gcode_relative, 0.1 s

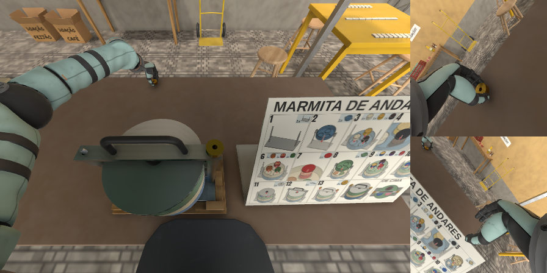R 401 -413 337, -1 0 -100, 99 17 0, 42, tips 13 12 105, 17 66 105, 3 67 105. L 761 235 18, 0 0 -100, -98 18 0, 23, tips 13 -22 104, 18 -57 105, 4 -58 105. Base. Head 0 43. Camera 221 -1 435, 50 0 -86, 0 -100 0

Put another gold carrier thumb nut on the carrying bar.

T1 G91 G1 X0.0 Y0.0 Z0.0 A0.0 B0.0 C0.0 S42.4
T2 G91 G1 X-0.3 Y-0.2 Z11.2 A0.0 B0.0 C0.0 S7.3
T2 M100 (index) -0.5 -1.3 0.3
T2 M100 (middle) -0.2 -1.1 0.5
